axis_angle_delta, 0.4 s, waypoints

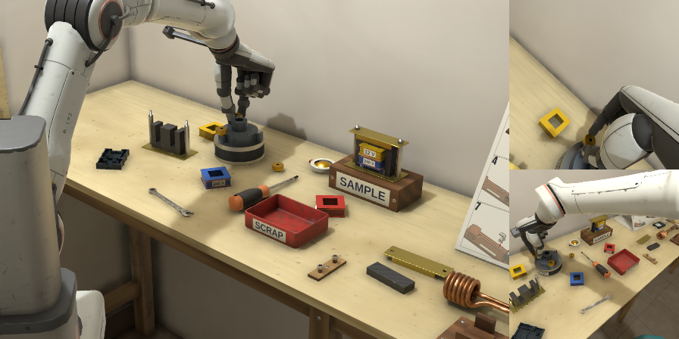R 713 -377 85, 1 0 -100, 80 -60 1, 9, tips 21 46 176, 22 87 178, 9 64 89, -14 61 79, -31 59 72. Base. Camera -1066 -262 799, 90 -8 -43, -8 -100 1

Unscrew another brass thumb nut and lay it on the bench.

position: -0.1 0.1 0.1; rotation: 0.05 0.01 -1.00 10.7; gripper: 1.0; thumb: 0.0 -0.2 0.0; index: 0.0 0.1 0.0; middle: 0.0 0.0 0.0; ring: 0.0 0.0 0.0; little: 0.1 -0.1 0.1
base: 0.0 0.0 0.0
